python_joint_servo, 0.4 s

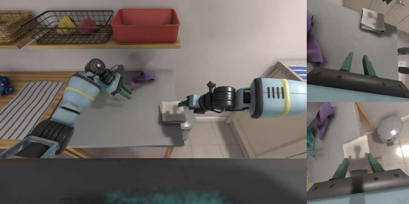R joints 105 51 -116 116 -129 37 90, 484 -165 93, 44 38 -82, 2 -91 -41, 58. L joints 61 16 -25 67 -112 95 116, 563 131 92, -6 -62 -78, -100 -1 9, 31. Torso joints 485. Base. Head 0 52. Camera 131 0 580, 62 0 -79, 0 -100 0
right.servo_j([1.830, 0.885, -2.028, 2.031, -2.253, 0.652, 1.568])
right.gripper.move(0.058)
left.servo_j([1.064, 0.280, -0.441, 1.175, -1.959, 1.666, 2.020])
left.gripper.move(0.031)
torso.move(0.485)
base.move(0.000, 0.000, 0.000)
head.move(0.000, 0.908)

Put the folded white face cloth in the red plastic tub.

right.servo_j([1.805, 1.024, -2.148, 1.937, -2.075, 0.208, 1.356])
right.gripper.move(0.067)
head.move(0.000, 0.906)
